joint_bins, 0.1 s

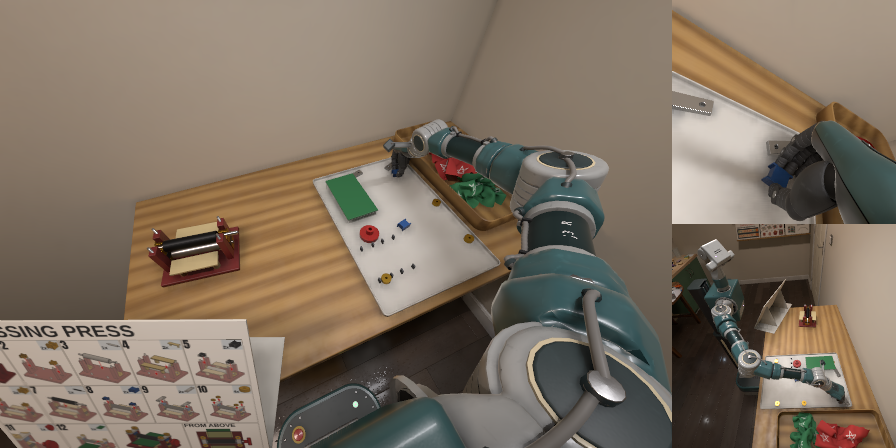R joints 75 59 -94 57 80 -36 20, 657 -490 824, 0 0 -100, 97 -24 0, 18, tips 15 31 124, 21 65 126, 4 64 126, -11 67 122, -28 74 110. Torso joints 670. Base. Head -23 52. Camera 123 -35 1385, 57 -24 -79, -39 -92 0

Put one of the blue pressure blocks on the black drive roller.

128 128 128 128 128 128 128 8 128 128 128 128 128 128 128 128 128 128 128 128 128 128 128 128 128 128 128 128 128
